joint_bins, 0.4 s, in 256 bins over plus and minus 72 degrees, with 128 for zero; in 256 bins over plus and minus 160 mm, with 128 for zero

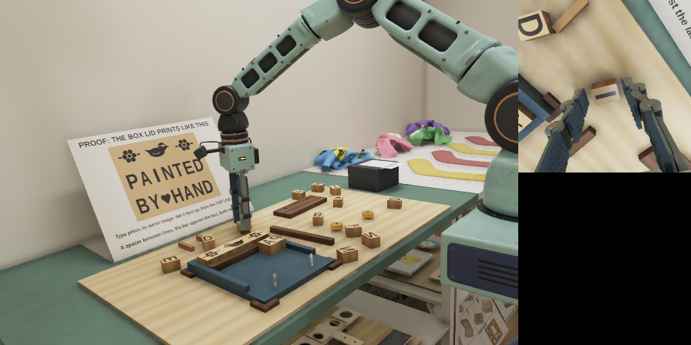R joints 8 49 26 81 -24 55 -41, 610 80 46, 0 0 -100, 90 -43 0, 48. Torso joints 295. Base. Camera -134 728 379, 70 -68 -22, -71 -70 -8

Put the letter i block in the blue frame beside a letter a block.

128 128 128 128 128 128 128 52 128 128 128 128
